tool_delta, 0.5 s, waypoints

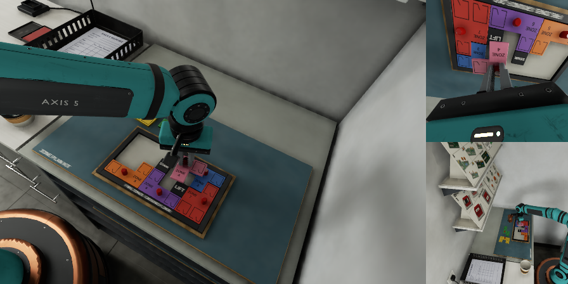R -10 533 318, 0 100 0, -100 0 6, 12. Camera 614, 9 81 58, 99 -11 0

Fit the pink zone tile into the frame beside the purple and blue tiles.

R506526528499500515488
